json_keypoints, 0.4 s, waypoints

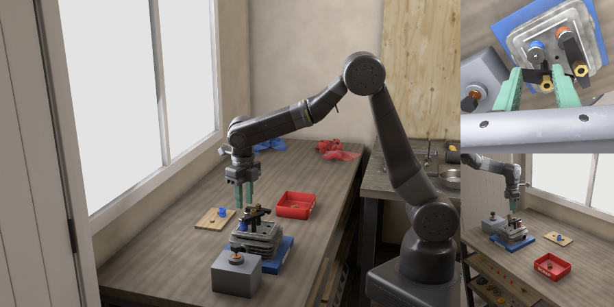R 462 339 188, 0 0 -100, 24 -97 0, 34. Base. Camera -633 1105 785, 79 -52 -31, -56 -83 -4
{"arm": {"points": [462.3, 339.0, 307.5, 455.7, 365.7, 187.6, 468.5, 313.2, 187.4]}, "base": [0.0, 0.0, 0.000]}

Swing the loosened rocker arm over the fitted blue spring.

{"arm": {"points": [446.5, 329.0, 307.6, 426.2, 346.9, 187.6, 466.9, 311.5, 187.6]}, "base": [0.1, 0.0, 0.000]}
